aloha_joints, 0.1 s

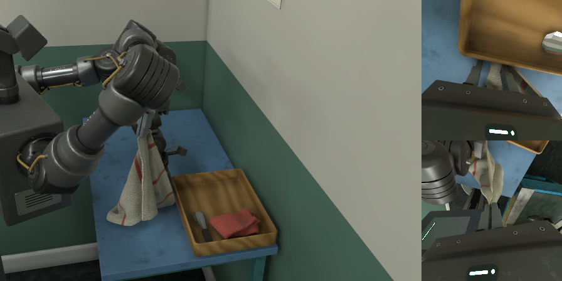R joints 157 36 -116 125 -72 65 -13, 316 -241 318, -20 4 -98, 14 -99 -7, 3. L joints 105 -23 -107 84 -65 4 -2, 437 -176 15, 18 -12 -98, -35 -94 5, 40. Torso joints 604. Base. Camera -232 -1230 969, 53 67 -51, 80 -59 6
[1.831, -0.408, -1.871, 1.459, -1.130, 0.070, -0.026, 0.37, 2.748, 0.630, -2.017, 2.181, -1.262, 1.133, -0.227, 0.03, 0.604, 0.000, 0.000, 0.000]

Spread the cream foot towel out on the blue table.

[1.818, -0.412, -1.865, 1.450, -1.141, 0.061, -0.034, 0.00, 2.747, 0.630, -2.019, 2.180, -1.262, 1.132, -0.229, 0.00, 0.604, 0.000, 0.000, 0.000]
